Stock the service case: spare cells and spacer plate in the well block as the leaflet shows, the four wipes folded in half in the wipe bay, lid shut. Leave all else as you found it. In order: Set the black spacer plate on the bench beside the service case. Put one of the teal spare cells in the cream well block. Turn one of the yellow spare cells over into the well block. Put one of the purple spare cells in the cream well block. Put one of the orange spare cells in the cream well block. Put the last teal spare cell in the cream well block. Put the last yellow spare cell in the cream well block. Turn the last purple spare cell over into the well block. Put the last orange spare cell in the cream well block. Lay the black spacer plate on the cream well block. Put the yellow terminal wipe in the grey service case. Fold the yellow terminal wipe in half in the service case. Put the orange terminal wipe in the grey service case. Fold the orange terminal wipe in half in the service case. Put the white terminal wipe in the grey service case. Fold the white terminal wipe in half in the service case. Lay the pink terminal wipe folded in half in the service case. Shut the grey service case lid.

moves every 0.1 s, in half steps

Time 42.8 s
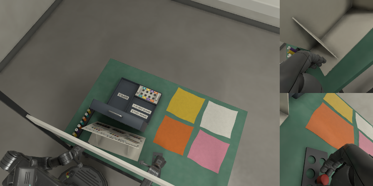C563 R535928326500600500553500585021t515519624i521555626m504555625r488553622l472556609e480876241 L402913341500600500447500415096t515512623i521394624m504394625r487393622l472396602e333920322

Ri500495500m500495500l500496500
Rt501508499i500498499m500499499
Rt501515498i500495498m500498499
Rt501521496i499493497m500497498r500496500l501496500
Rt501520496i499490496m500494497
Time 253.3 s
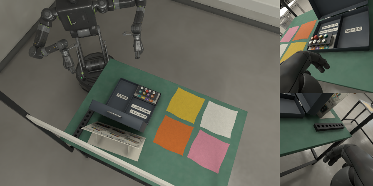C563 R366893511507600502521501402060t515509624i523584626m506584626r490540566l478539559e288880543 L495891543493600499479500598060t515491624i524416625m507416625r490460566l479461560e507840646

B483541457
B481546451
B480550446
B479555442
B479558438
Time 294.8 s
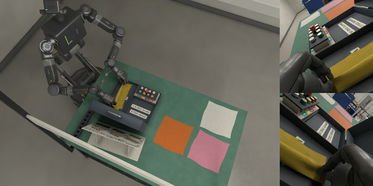C563 R446927447514599494592485463000t512547624i522546624m506560625r490543556l478542551e339887458 L466927492508598479409516539000t516460622i523445625m506446624r490457556l478458551e457879590

R487518507 L487520507
R490512507 L491514506
R494506506 L494508506
R497502503
R499500501
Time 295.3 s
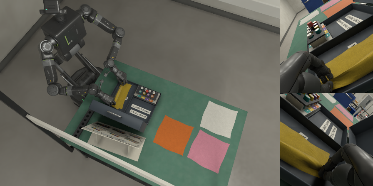C563 R444930447514599494592485463000t512547624i522546624m506560625r490543556l478542551e336889459 L465930493508598479409516539000t516460622i523445625m506446624r490457556l478458551e456881591

hold
hold
R501494501 L501494501e504490496
R503488500 L506488500
R509480497 L510480499
R513472496 L513472496
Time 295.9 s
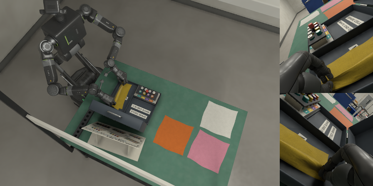C563 R445929447514599494592485463000t512547624i522546624m506560625r490543556l478542551e337888458 L466928493508598479409516539000t516460622i523445625m506446624r490457556l478458551e457879590

R518464496 L517464495
R520460495e524480490 L518460493
R523456492 L523458492
R526456489 L524458490
R528454489499500501500 L528454489501500501500
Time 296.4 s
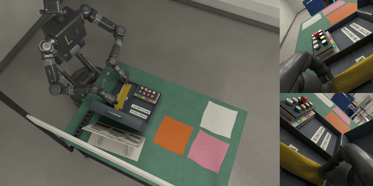C563 R451918444514599495592485463000t512547624i522546624m506560625r490543556l478542551e344883456 L472918490508598479409516539000t516460622i523445625m506446624r490457556l478458551e459874589

R528454489 L528456489
R530454490 L530454488e509468489
R530456488500500500500 L530454488
R531456489 L530456488
R530460488501500501500 L528462489500500503500
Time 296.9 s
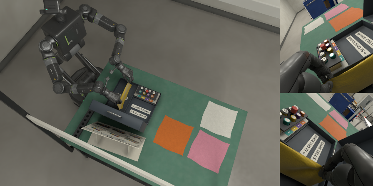C563 R460907440513599494592486463000t512547624i522546624m506560625r490543556l478542551e354876456 L480907486507598480409514540000t516460622i523445625m506446624r490457556l478458551e461867585

R530466488 L530468490
R530470488 L531470489
R528478489499500501500 L528478489500500500500
R527482490 L528480489500500500500
R523488492 L523490492
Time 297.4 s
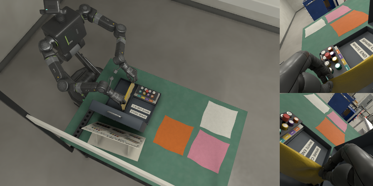C563 R467901437511599495592488463000t512547624i522546624m506560625r490543556l478542551e364870458 L488900483505598481409513540000t516460622i523445625m506446624r490457556l478458551e461862581

R517496495500502500500 L517496495500500500500
R511500497 L513500496
R507504499500500500500 L509504497
R504504499 L506504500
R503502500 L501502501
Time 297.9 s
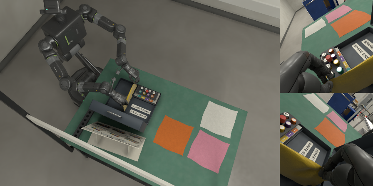C563 R471901435511599495592488462000t512547624i522546624m506560625r490543556l478542551e367869460 L492901481505598481409512540000t516460622i523445625m506446624r490457556l478458551e460862579

hold
hold
hold
hold
hold
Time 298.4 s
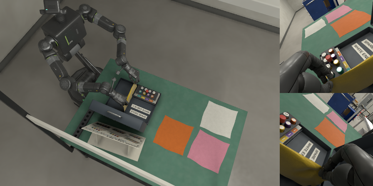C563 R472901435511599495592488462000t512547624i522546624m506560625r490543556l478542551e368869460 L492901481505598481409513540000t516460622i523445625m506446624r490457556l478458551e460862579

hold
hold
R499498501 L499500501
R497502503 L497502503
R494506503 L494506503
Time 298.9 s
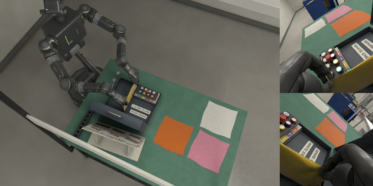C563 R471902435511599495592488462000t512547624i522546624m506560625r490543556l478542551e367869460 L492902481505598481409513540000t516460622i523445625m506446624r490457556l478458551e460862579

R490510504 L491512503
R486516506 L484516504
R482518507 L480518508e500508506
R476520510499500499500 L477520511499500499500e503508511
R473522512 L476520512
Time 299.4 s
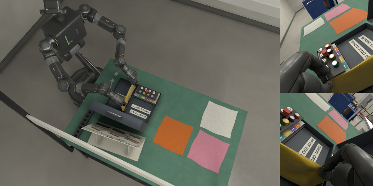C563 R468907436511599495592487462000t512547624i522546624m506560625r490543556l478542551e363873459 L488907482506598480409513540000t516460622i523445625m506446624r490457556l478458551e460865581

R472522514499500499500 L472522514
R473522515 L472524514499500499500
R470526515 L470526515
R470526515 L470528515
R470526515500500497500e466514494 L470526515
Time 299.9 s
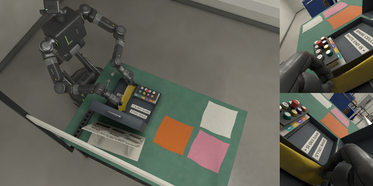C563 R459915440512599494592486462000t512547624i522546624m506560625r490543556l478542551e354879458 L480915485507598480409514540000t516460622i523445625m506446624r490457556l478458551e459870585

R470528515 L470528515
R470528515 L470526515500500497500
R473526515 L472526517
R474524514 L474524514
R474524514 L476524512
